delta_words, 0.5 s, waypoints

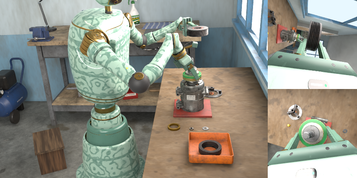R 246 600 1522, 47 87 15, 29 0 -96, 89. L 324 483 1953, 24 -3 -97, -1 -100 3, 39. Base. Camera 797, -3 40 92, 100 7 0

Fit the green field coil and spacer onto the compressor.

R left 2 down 11 tipaway 0 close 10 L left 2 up 3 tipnear 1 tipright 1 close 10 B500501500
